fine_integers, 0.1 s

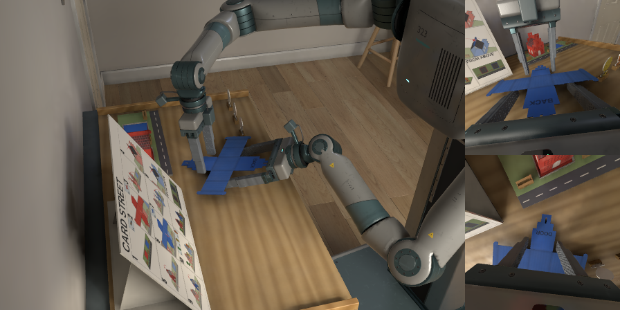R 590 -274 40, -12 10 -99, -64 -76 0, 74. L 525 -222 29, 70 -58 -42, -64 -77 0, 128. Base. Camera 957 751 908, -31 -72 -62, -92 40 0
58976,-27356,4020,-28902,10550,2241,7443,52515,-22240,2933,22387,-8133,14248,12800,0,0,0

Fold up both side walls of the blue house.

58924,-27377,4453,-28956,10569,2128,7443,52480,-22230,2962,22366,-8128,14270,12800,-1,-10,1
